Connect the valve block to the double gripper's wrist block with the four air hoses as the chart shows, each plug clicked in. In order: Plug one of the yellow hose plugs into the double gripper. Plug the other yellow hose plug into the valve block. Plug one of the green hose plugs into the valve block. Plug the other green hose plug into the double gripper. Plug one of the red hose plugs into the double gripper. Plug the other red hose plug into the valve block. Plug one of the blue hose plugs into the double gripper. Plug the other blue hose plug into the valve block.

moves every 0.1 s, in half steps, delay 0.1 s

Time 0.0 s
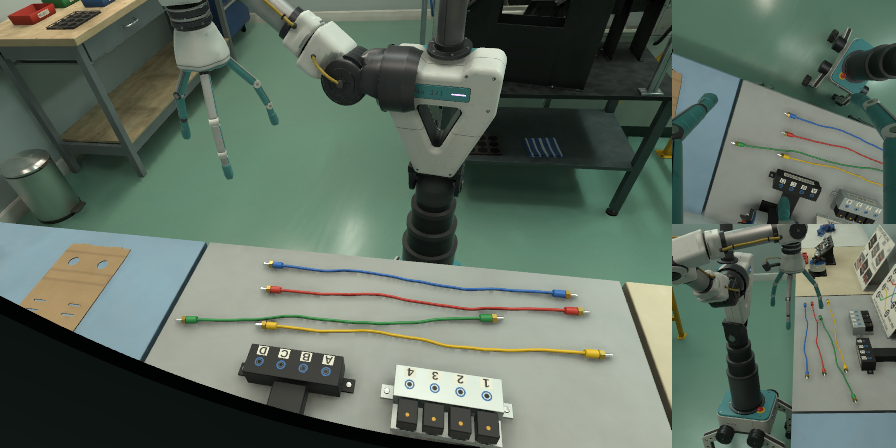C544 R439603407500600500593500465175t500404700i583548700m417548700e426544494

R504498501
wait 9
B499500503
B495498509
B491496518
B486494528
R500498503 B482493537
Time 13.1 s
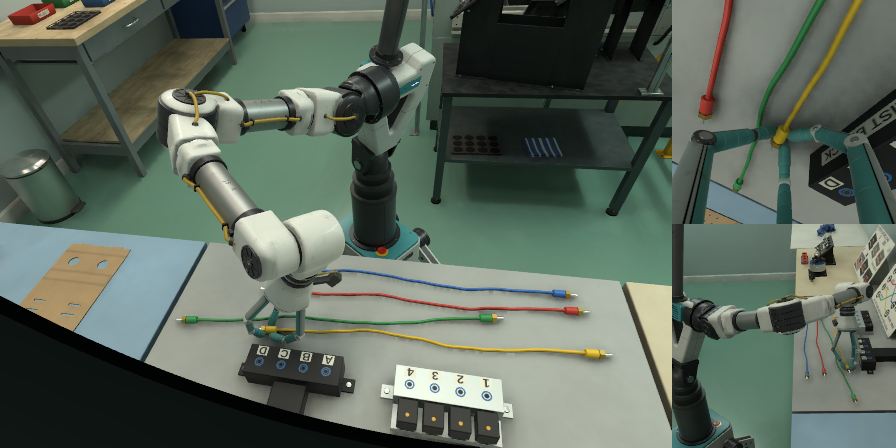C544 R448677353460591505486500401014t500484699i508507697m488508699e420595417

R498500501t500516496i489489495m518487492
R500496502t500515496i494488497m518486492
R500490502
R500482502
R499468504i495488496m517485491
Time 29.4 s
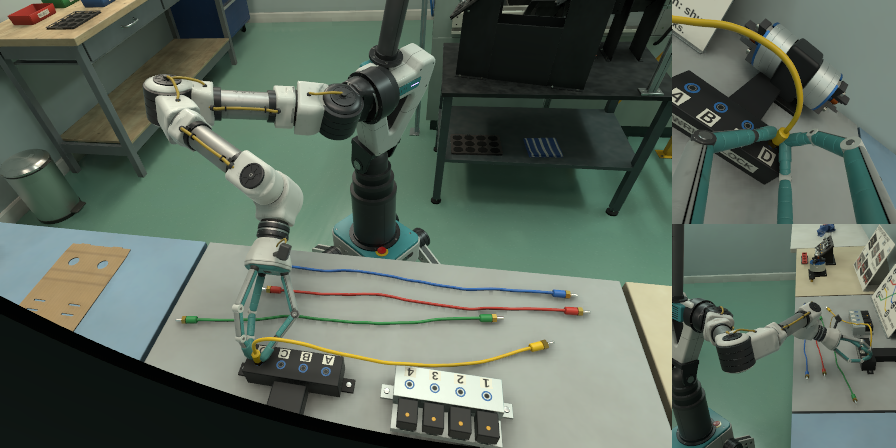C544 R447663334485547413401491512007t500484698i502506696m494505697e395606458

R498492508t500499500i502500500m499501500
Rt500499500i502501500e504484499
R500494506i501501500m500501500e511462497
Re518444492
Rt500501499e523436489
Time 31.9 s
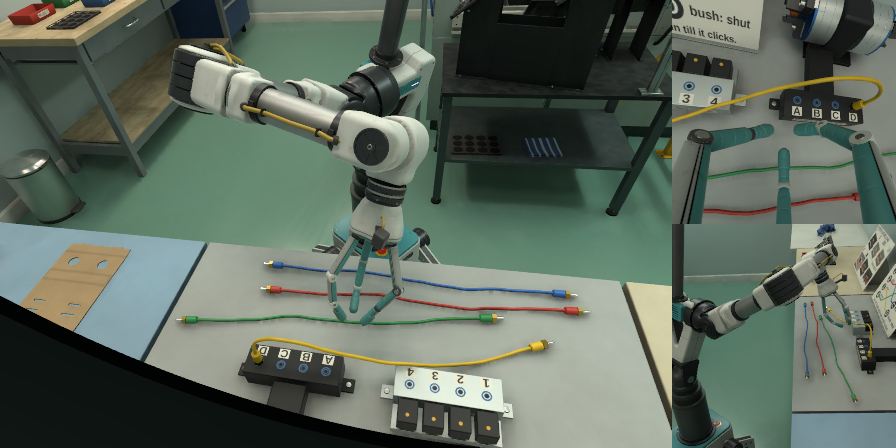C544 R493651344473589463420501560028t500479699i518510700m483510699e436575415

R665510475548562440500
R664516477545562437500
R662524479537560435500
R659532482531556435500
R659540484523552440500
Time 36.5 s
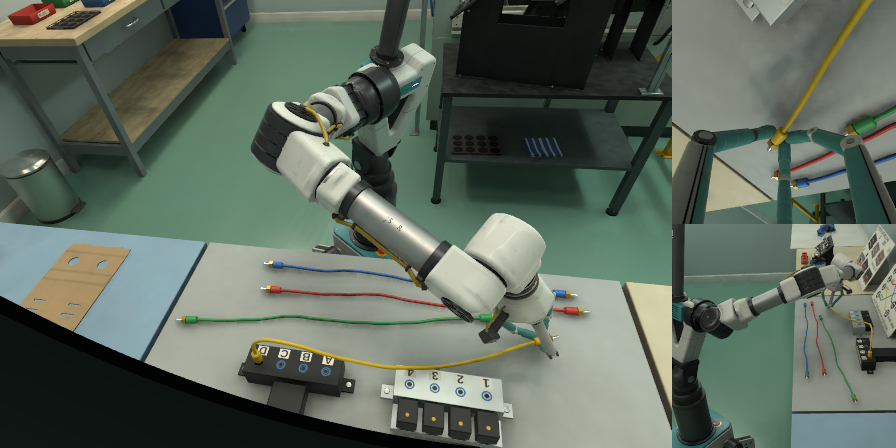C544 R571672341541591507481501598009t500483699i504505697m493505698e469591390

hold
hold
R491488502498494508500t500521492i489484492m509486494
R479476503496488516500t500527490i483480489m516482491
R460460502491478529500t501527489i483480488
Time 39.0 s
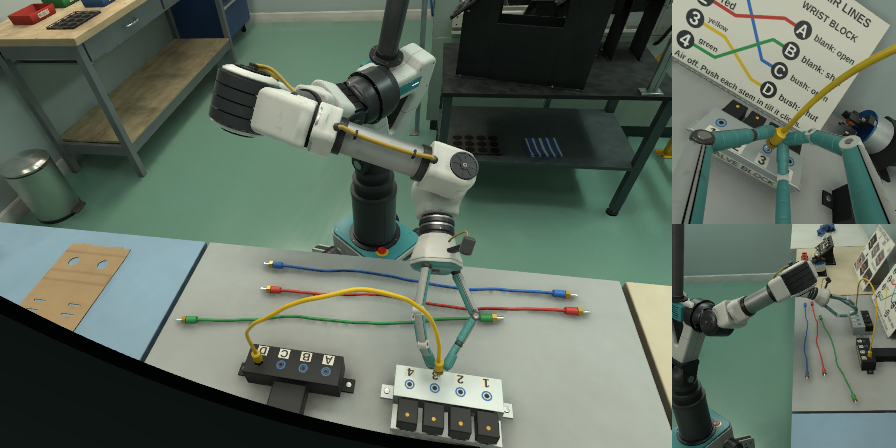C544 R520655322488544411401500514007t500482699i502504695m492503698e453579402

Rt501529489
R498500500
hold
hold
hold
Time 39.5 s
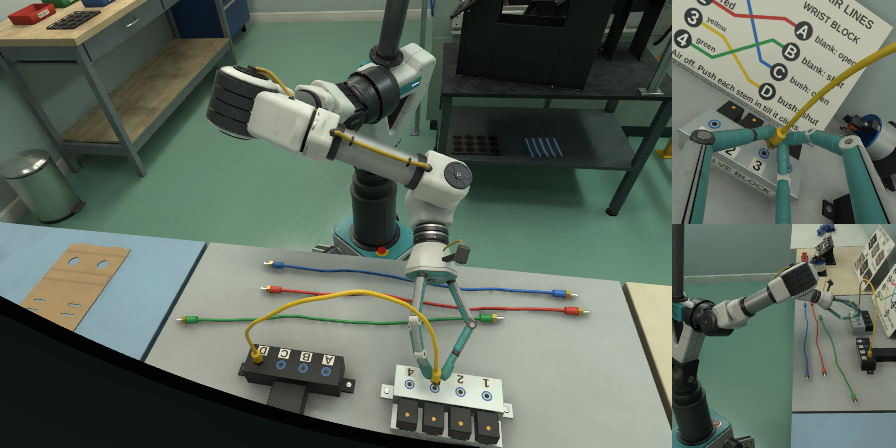C544 R519657320489542410401500512007t500482699i502504696m492503698e452580401

R501498502503500503500
R503500503504500507500
R506504501508500510500
R506508501507500512500t500530488i491479491
R504510501
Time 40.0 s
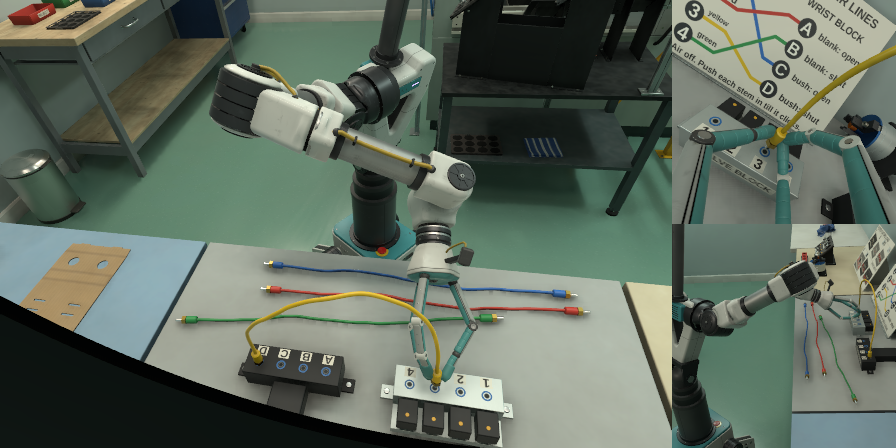C544 R520657320487544411401496512007t500482699i502504696m492503698e453579401

R501510502
R500508502501500502500
R500508502
hold
hold
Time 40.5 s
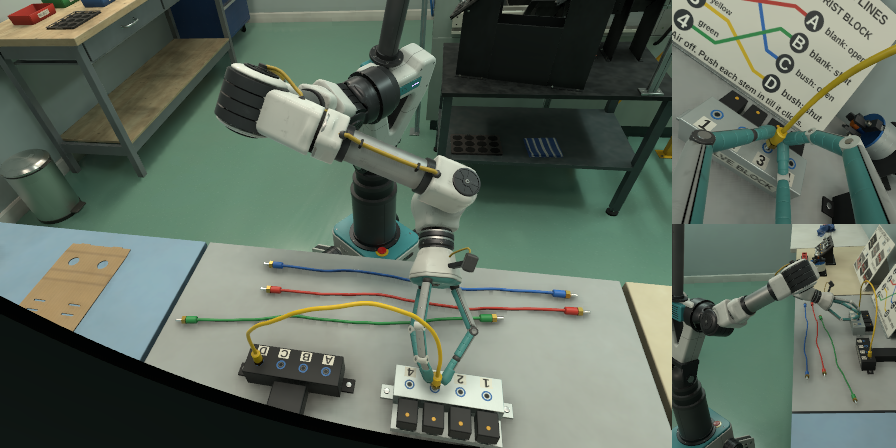C544 R520660320486545412401493512007t500482699i502504696m493503698e456579400

hold
R500502502502500499500t500531487i489477490m512481492
R500508502t500535485i485475487m516479489
R498512501t500537484i481473485m520477487
R495518503502500499500i480472483m521476486
R495520503
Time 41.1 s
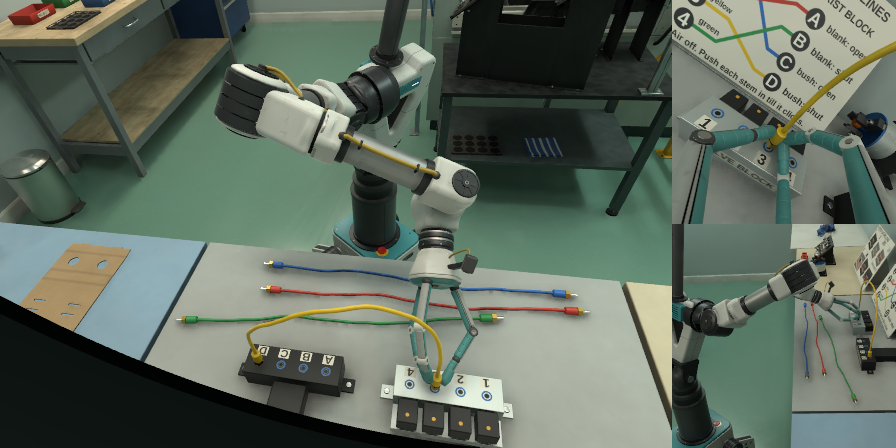C544 R520661320486546412401493512006t500483699i502504695m493503698e456579400

R493522502i481472484m520476487
R495520503
R498520501
R498522501t500537483i481472484m518476488
R500522502
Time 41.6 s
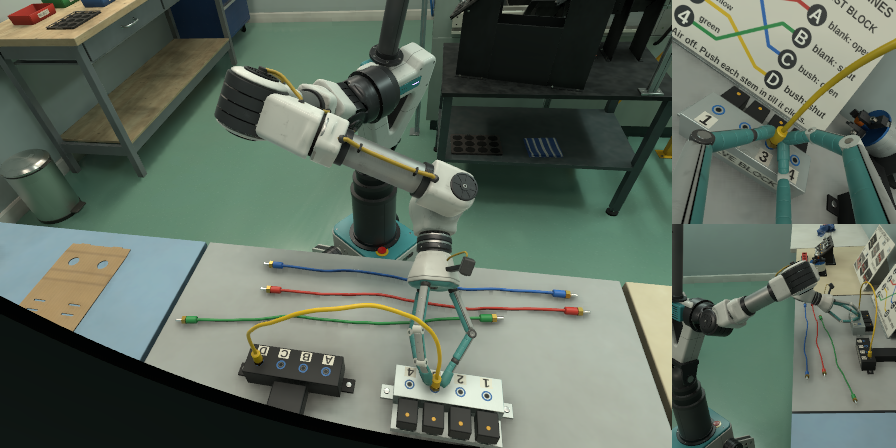C544 R520662320487546412401494512006t500482699i503503695m494503697e456580400

R500522502t500536485i470481481m534481478
R500522502
hold
Rt500534486
Ri469479481m532478479
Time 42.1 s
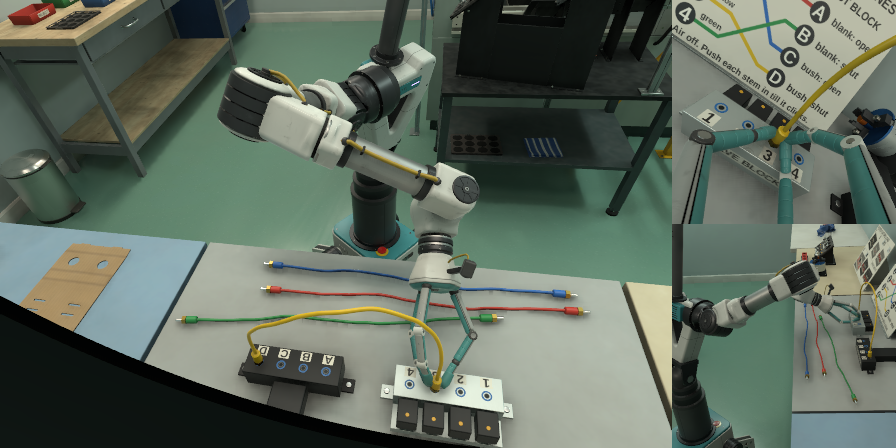C544 R520664320487546412401494512006t500484698i504505696m497504697e457581399

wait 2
R496504501
R496496501
R498492501
R498488501
hold
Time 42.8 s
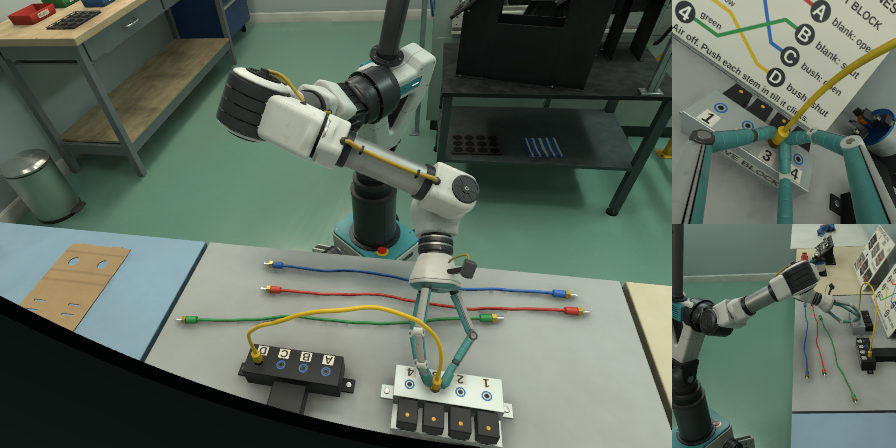C544 R520663320487547413401494512006t500483698i503505696m496504697e456581399

Rm533479479
hold
hold
hold
Rt500529489i475482485m530482483
R499494504t500512496i489492495m513492494
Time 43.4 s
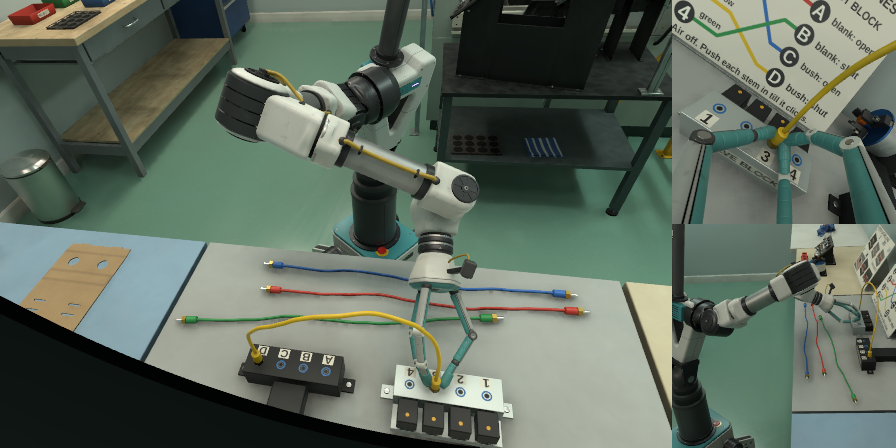C544 R520663320487547413401493512006t500483698i501505695m494504697e456580400

R500492506t500499500i501500500m501500500
R501490513m501500500
R503486528i501500500m500500499
R506482543502502499500t500500499i501500500m500500499
R514472561507508496500t500498500i502501500m498501500
R521462571513516491500i507503501m495503501
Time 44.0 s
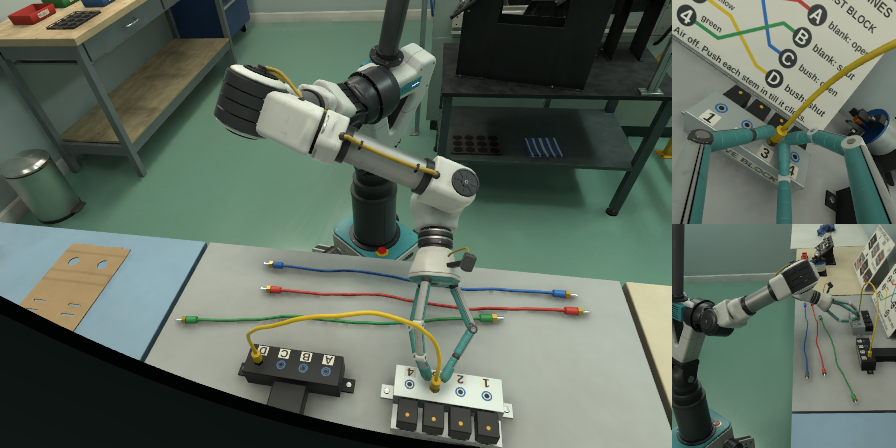C544 R520661322486547413401494512010t500482698i503506696m492505698e455579401

R532454572527530484500t500498501i510503502m492504501
R542452564538544479500t500500501i510503503m493504501
R551454550555560470500t500501501i507502502
R556464539565570465500i504501501
R555472528568576457500m499501500
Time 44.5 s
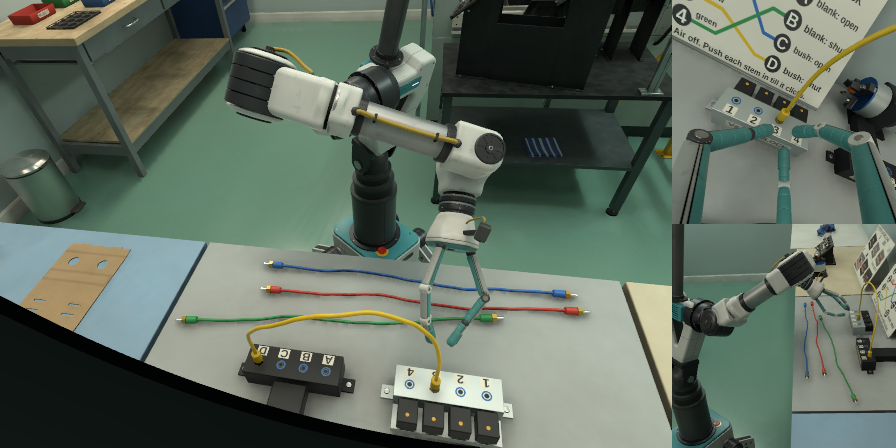C544 R525655335475563427405500532025t500479699i515510699m484509699e462573402

R552482523568578451500e547538462
R544490521564578444500
R540498520559578438500
R534506521550580432500
R533512525543580426500
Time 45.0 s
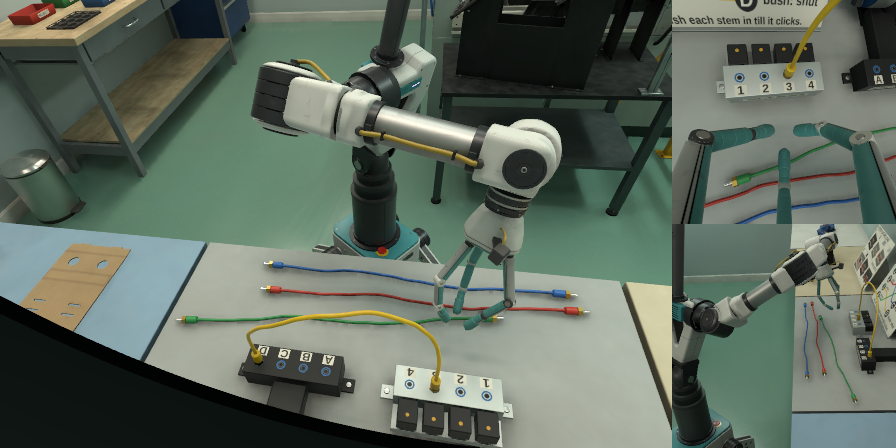C544 R534654343474592472431502573027t500480699i517510699m483510699e470579396

R534524529533580424500
R535536533528576422500
R536548538519568431500
R537552540513558439500e393594508
R534548535507542456500e422578507
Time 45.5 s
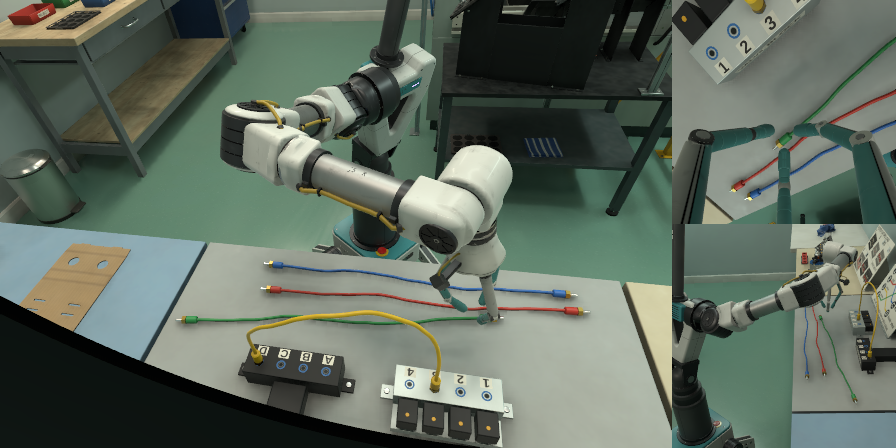C544 R544659349516599501479502598027t500480699i517510699m483510699e452593394

R530538530503526470500
R520524519502514484500
hold
hold
hold
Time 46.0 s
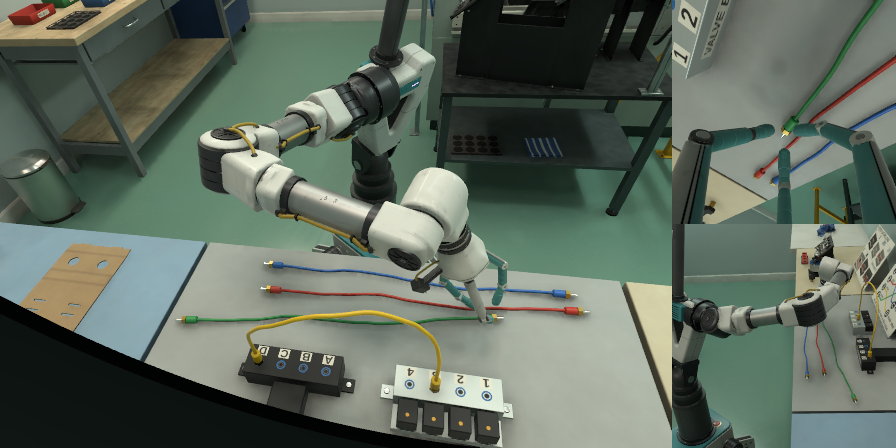C544 R551667354541591498504500600027t500480699i517510699m483510699e441603396

hold
R503500505500500510500t500501500m500499500
R507502506501500521500t500504499i496497499m504497499
R516504510500500539500t500501500i500500501m500499500
R521508514501500554500m500500501
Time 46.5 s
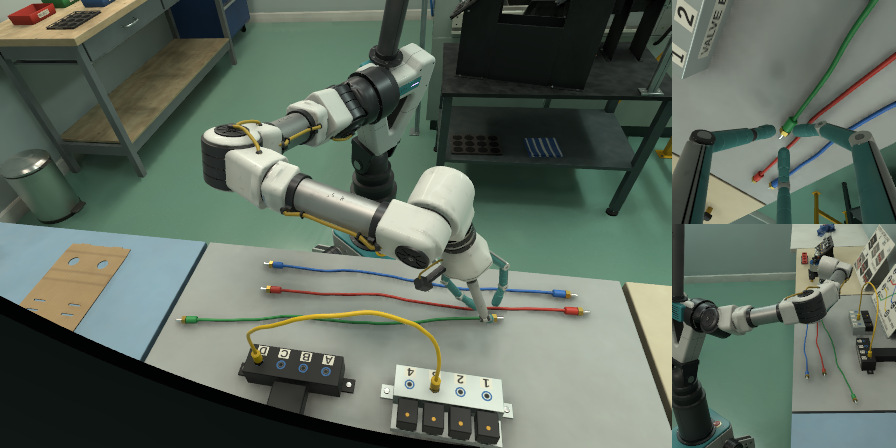C544 R551668355535594499504500600022t500483699i515509699m485509699e444601395

R523514514502500558500t500498501i502501501
R522522512501500554500
R514528510501500537500
R507530506500500523500
R502528500
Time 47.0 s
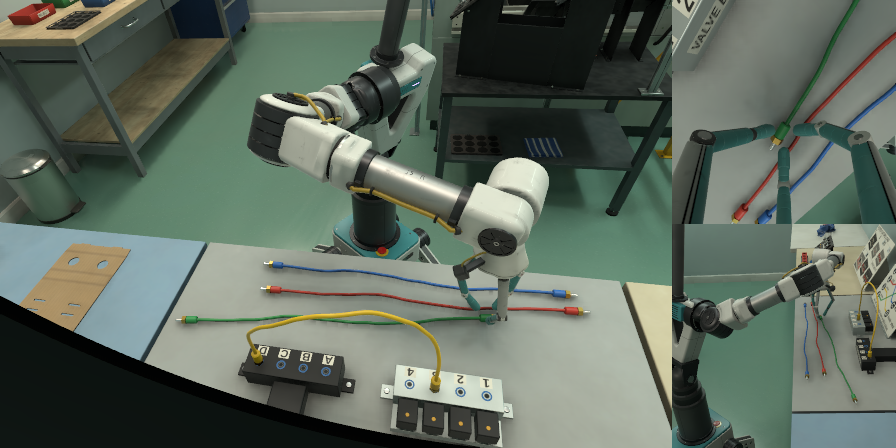C544 R553673357503600500504500600026t500481700i517510700m483509700e467588392

R499522496
R499514489499500496500
R495508486498500485500
R491502487498500467500
R487500495498500450500
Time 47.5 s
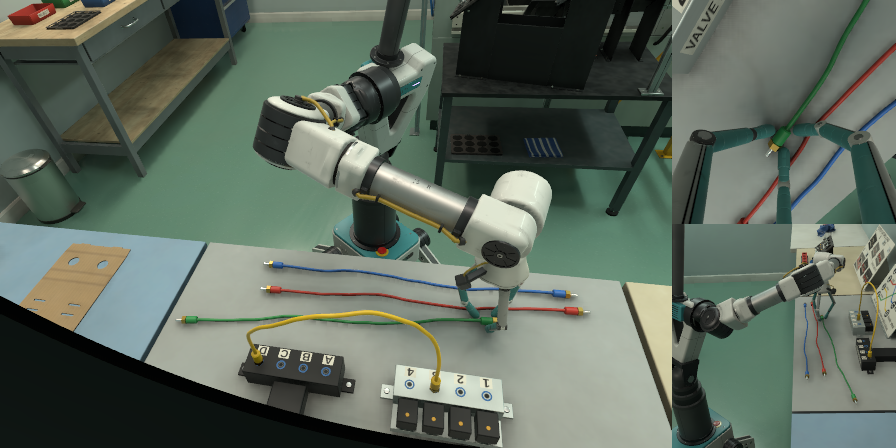C544 R553677355504600500504500600026t500481700i517510700m483509700e470589391

R486502499498500442500e361590511
R487506503498500442500
R493510502497500456500
R495512503497500470500t500504500i500499501m503498500
Rt500506500i500498502m505497500
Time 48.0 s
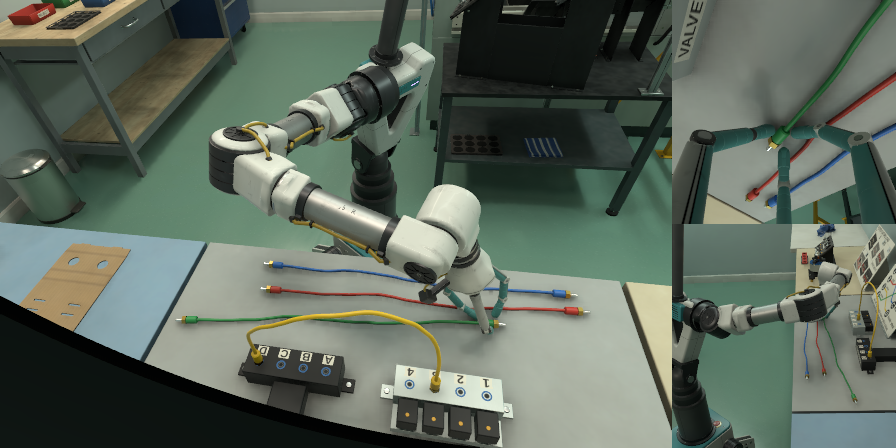C544 R552676354537593499504500600023t500481700i513509698m484509700e446602393

R501508504500500494500t500502500i504501502m505497500
Rt500500499m505497499
Rt500507498i501498501m505497498
R501506502t500514496i493494498m511493495
Rt500519494i485490495m517489493
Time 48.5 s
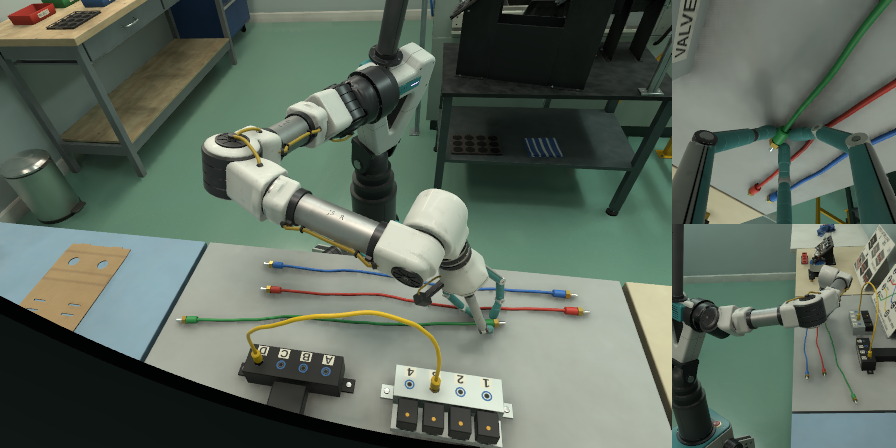C544 R553677354541591498504500600014t500484700i509507697m490507699e442605394

Rt500519493i485488494m515488493
Ri488486494m510488495
R501500504i490486494m509487495
R501496504m508487495
R501490504
R501482504i491485494m508486495
R501470504t500515495i494487495m504488496
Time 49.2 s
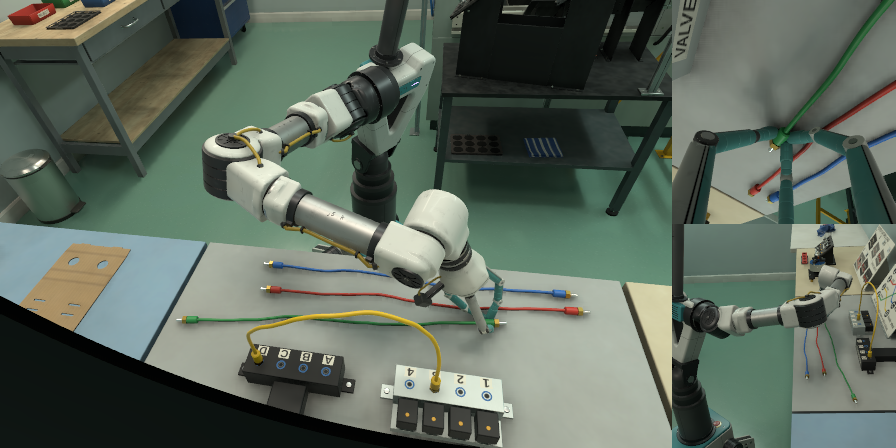C544 R553677354541591498504500600009t500485699i505508697m495507698e442605394

R499462504t500513496i497489497m500490498
R499468504i497489497
R500478502m500490499
Rt500515495i498489497
R501494502
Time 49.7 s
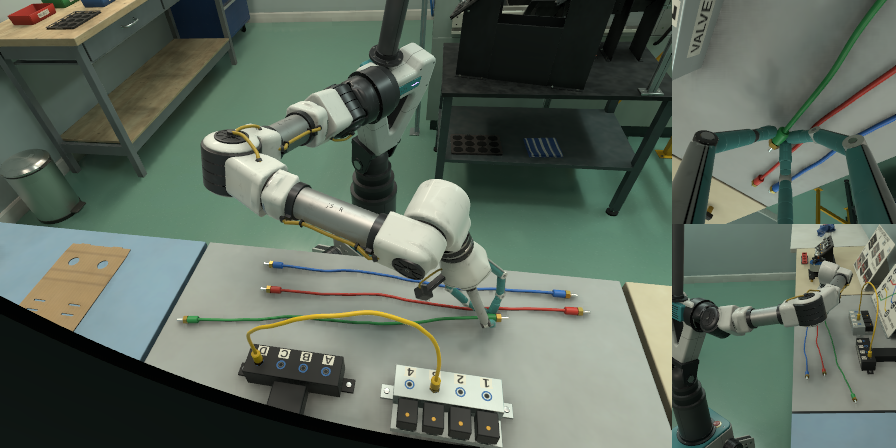C544 R553672354541591498504500600009t500484699i505507697m494506698e442604395

hold
Ri498488497m499490498
R499496504t501520493i495486496m502488497
R493490502500494506500t501527489i486480490m512482492
R486480499499488514500t501530488i484479489m514481491
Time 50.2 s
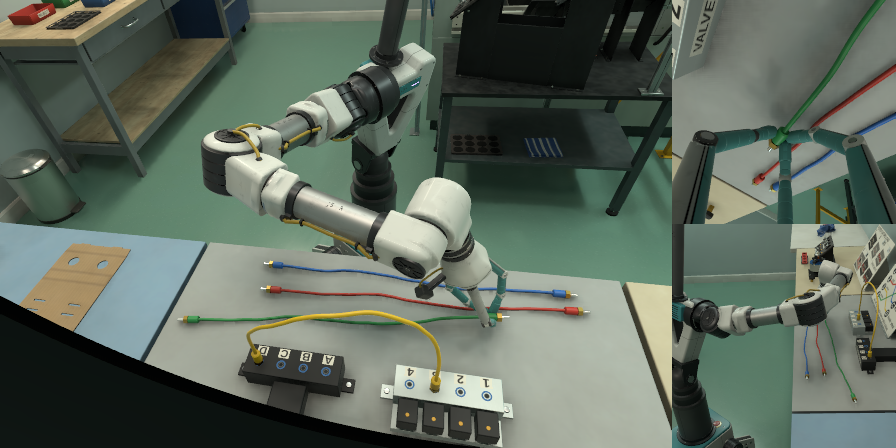C544 R553671354541591498504500600009t500484699i505506696m494505698e443603395

R473464493498476526500t501530488m513480491
R459450490496464540500
R452440488493454552500t501529488i486479490m512480492
R448438487489448561500
R448442487483446566500t501532486i482477487m515478489e591428500
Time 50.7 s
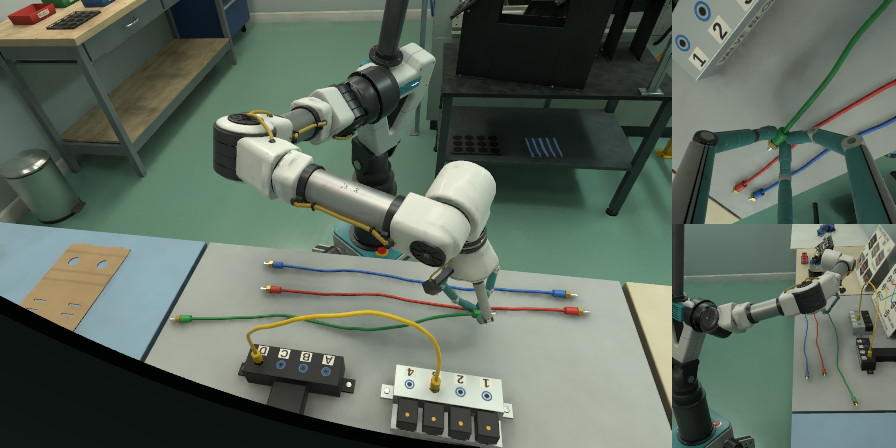C544 R545665352520598502483501599007t500484699i504506696m494505698e450596394

R448448487477446566500t501536484i479475484m519476487
R450458485473446565500t501537484i476472482m522474485
R452464486467446564500t501536484
R454472486464446561500t501533486i481474485m517475488
R454478486459446558500t501529489i487477490m511479492
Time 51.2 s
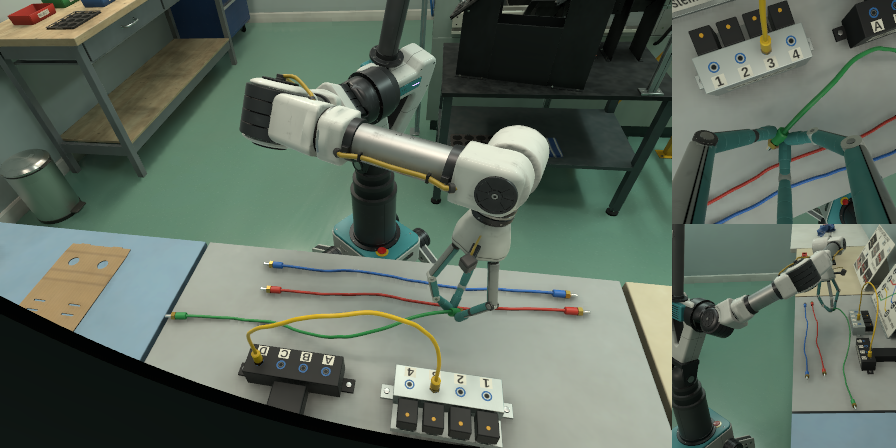C544 R532656348479597485448502586007t500484699i503505695m494504697e465582395

R452484484456444553500t501532486i484475487m515477489e507464522
R451488482453442548500t501536484i480473484m519475487
R452494480450440543500t501538483i479472483m520475486
R451498475449438539500t501538483
R450502471449436532500t501538483i481472484
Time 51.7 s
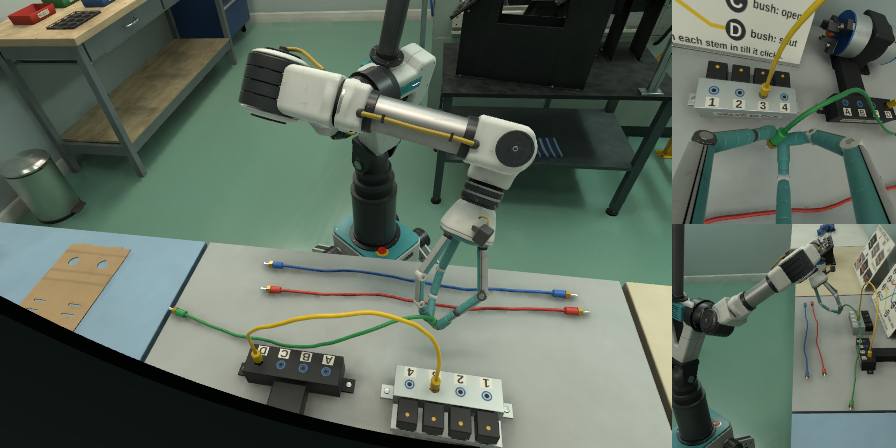C544 R521653341462575446419501559006t500483699i502504695m493503697e466574401

R449506465451434525500m520475486
R451510457454436517500t501535485i486474487m515477489
R455516450462444513500t501528489i493479492m509482493e381564514
R464520448471458509500
R472522448480474505500
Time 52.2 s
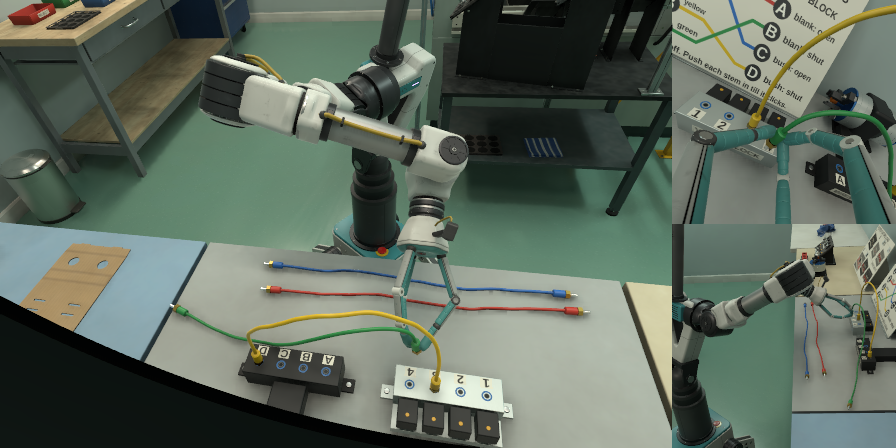C544 R512653330482549415402501521007t500482699i502504695m493503698e448577405

R482518456487486503500t501531488
R487512468
R492506482
hold
hold
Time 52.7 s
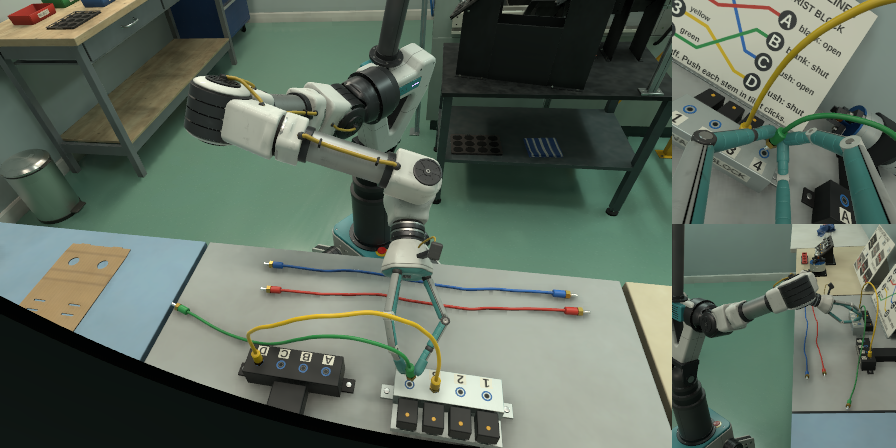C544 R510656322489542410401500512007t500483699i502504695m493503698e440585405

hold
R501498502
hold
hold
R501498502501500504500
R503500503502500509500i494479493
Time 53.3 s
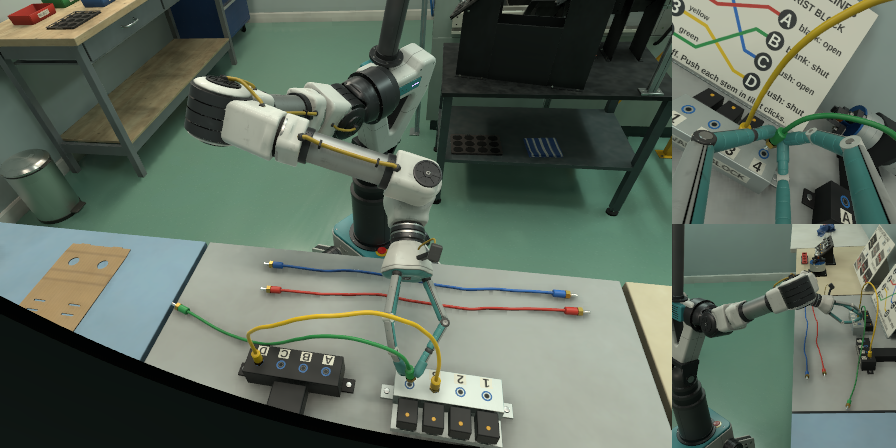C544 R510657322489542410401500512007t500483699i502504695m493503698e440585405

R505502503504500516500
R507506504506500518500
R505506503504500517500
R503508503505500514500
R503508503502500509500
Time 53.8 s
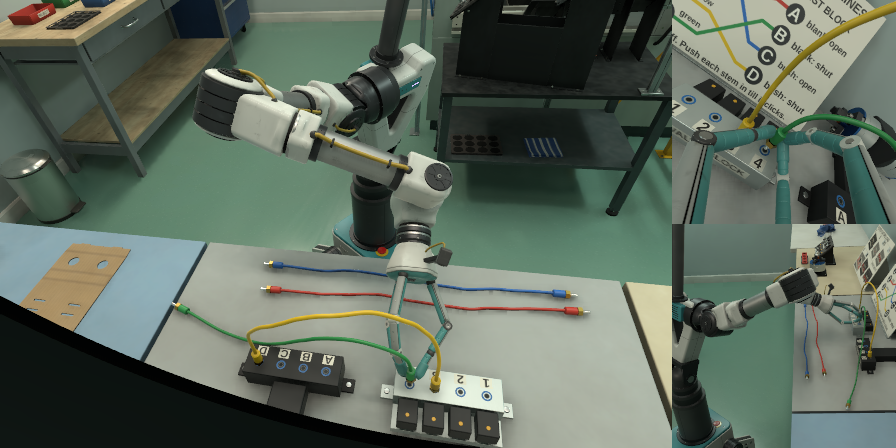C544 R510658322485543411401490512007t500483699i502504696m493503698e445582404

R501508502
R501508502
hold
hold
hold
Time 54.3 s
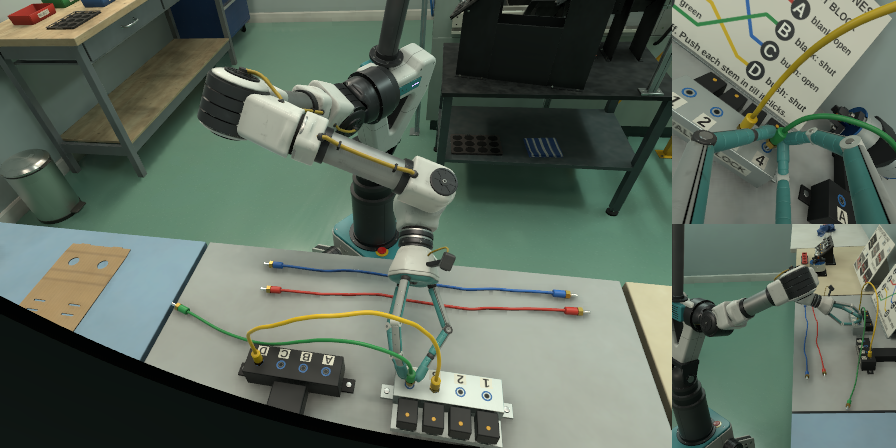C544 R510660322483544412402487512007t500483699i502504696m493503698e448581403

R499504504502500500500
R499508504502500499500
R497514503505500497500t500535485i490477490m513480491
R495518503507500498500t500537484i486474488m517478489
R495522503t500539482i482472485m520475486
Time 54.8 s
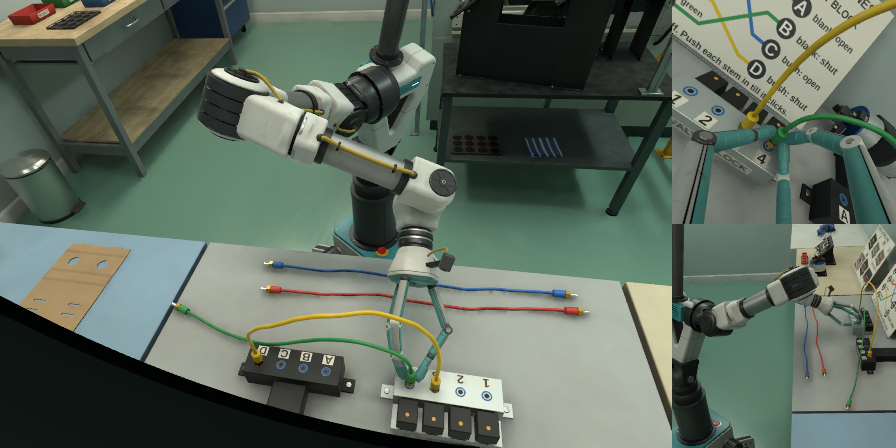C544 R510661322484544412401488512007t500483699i503505696m493503697e447581403

R494520500i483472485
R495520503m519475487
R496520501i484471485m518475487
R498522501
R500522502
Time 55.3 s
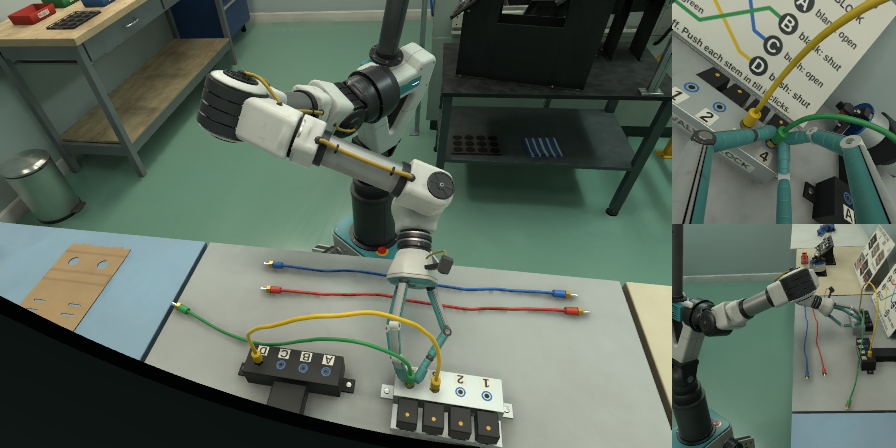C544 R510662322485545412401489512006t500483699i503504696m495503697e447583402

R500522502t500537484i471481482m534480479
R498522501
hold
R495514503
hold
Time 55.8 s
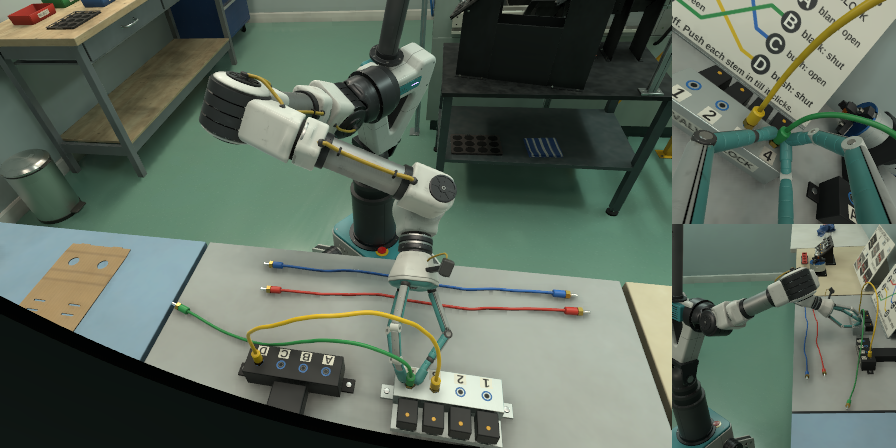C544 R511664322485546412401489512006t500485698i503507696m496505697e448583402

hold
R495504503
R497496503
R497492503t500535486
R497490503
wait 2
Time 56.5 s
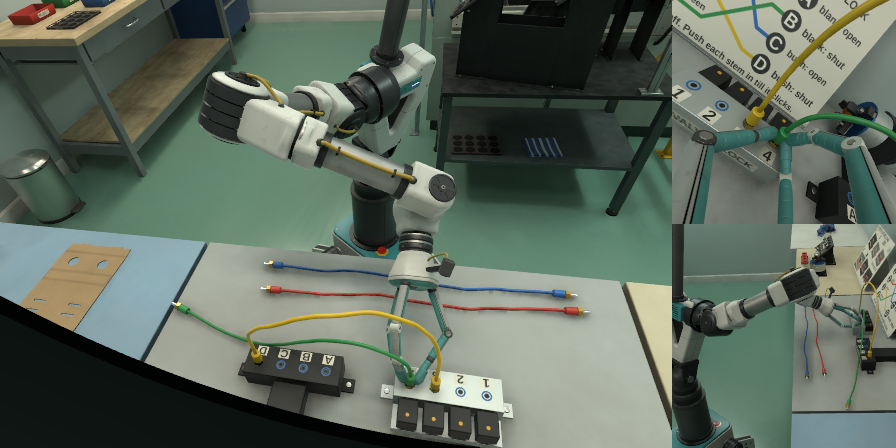C544 R511663322484547413401489512006t500485698i502507695m495505697e447583402

R497492503
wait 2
R497494503t500518494i486489493m518489491
Rt500501500i500500501m501500500
R499494506t500499500i501501500m500501500
R500492510t500499500i502501500m499501500
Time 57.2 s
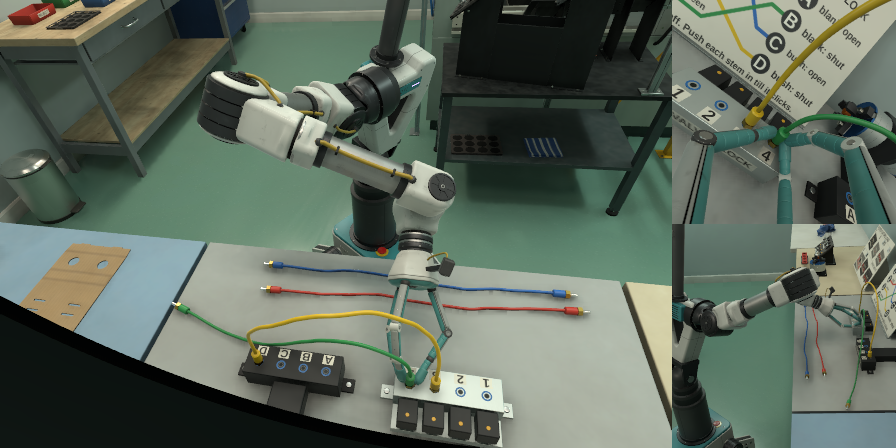C544 R511663322484547413401488511008t500483699i502507696m494505698e447582403

R502488523t500500499
R503482538t500502499i499499499m501500499
R496474557503498497500t500498499i502501500m498502500
R485466566506496493500t500497500i507502501m494504500
R468464562509494490500t500498501i510502503m492504501e397544540
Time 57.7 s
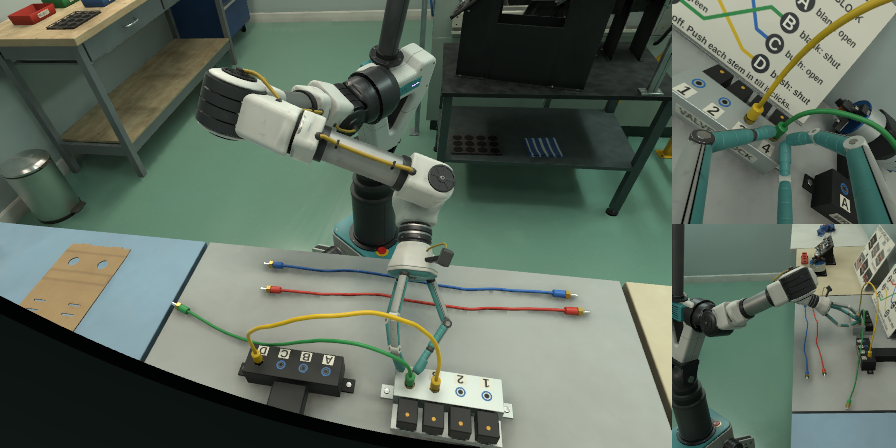C544 R511662325484547413401488512011t500482698i504507695m492506698e446581404

R456468553513492489500i509502503m493502501e376566549
R452474542515488489500i507501502m496501501e382560561
R450478535517486490500e400524580
R443478531522484493500e418478607
R431478528526482494500m499500500e434442632
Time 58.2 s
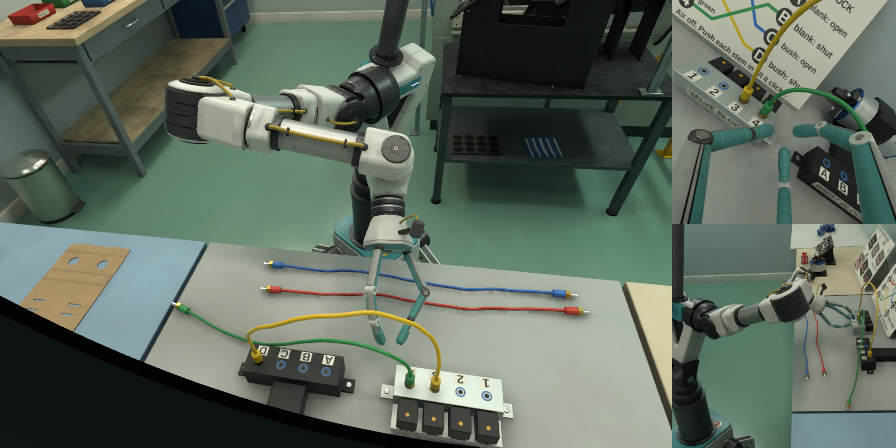C544 R503656336493555417400495504026t500480699i516510699m483510699e425588415

R420478523530480495500e448426648
R412476521532478496500e453442645
R398476520540472498500e447478631
R388474517545468503500e439522602
R374476518552460507500e442548568
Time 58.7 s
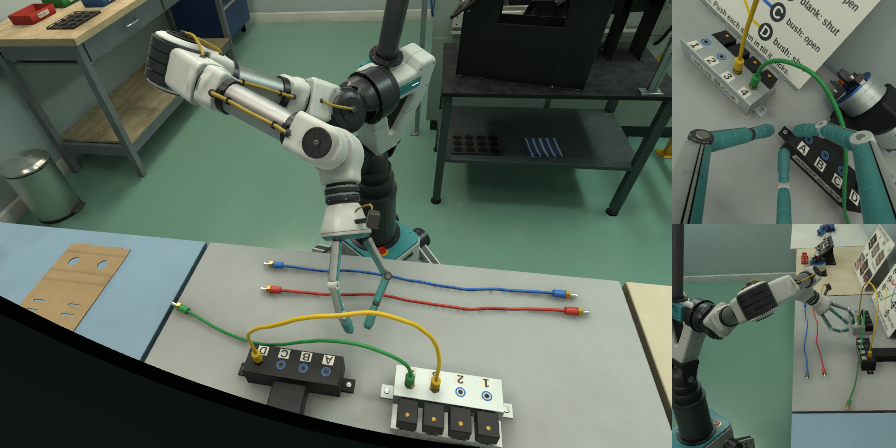C544 R489654342505571430401497489027t500480699i517510699m483510699e414577442

R361478519561450513500e456554528
R352484523569442521500
R349486528573436529500
R352492531572436534500
R352498533568436540500
